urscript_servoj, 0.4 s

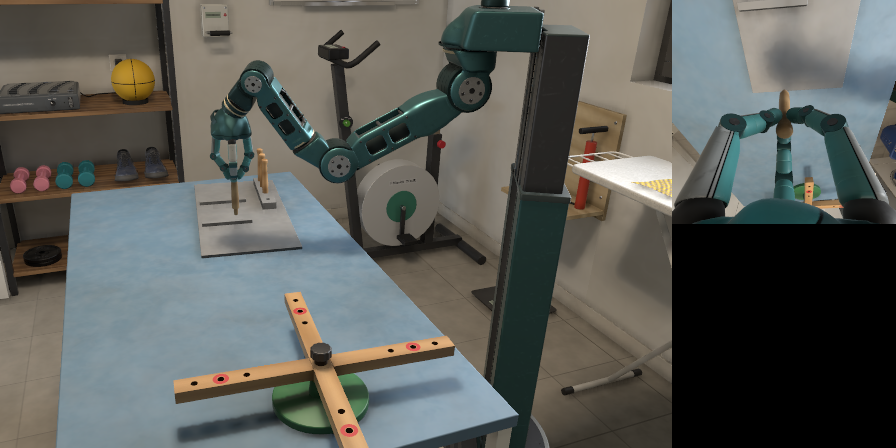R joints -19 54 90 -19 -108 -163, 601 142 199, 0 -1 -100, -98 17 0, 8, tips 0 -11 151, 11 6 151, -11 6 152. Torso joints 632. Base. Camera 133 1463 673, 15 -91 -40, -99 -17 2
servoj([-0.3323, 0.9495, 1.5777, -0.3388, -1.8769, -2.8491])
rq_move(241)
set_thumb([0.000, -0.011, 0.151])
set_index([0.011, 0.006, 0.151])
set_middle([-0.011, 0.006, 0.152])
set_torso([0.632])
set_base([0.000, 0.000, 0.0000])

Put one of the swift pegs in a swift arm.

servoj([-0.5228, 0.9257, 1.6487, -0.3524, -1.9231, -2.8482])
rq_move(247)
set_thumb([0.000, 0.006, 0.141])
set_index([-0.011, -0.007, 0.136])
set_middle([0.012, -0.007, 0.135])
set_base([0.000, 0.000, 0.0001])
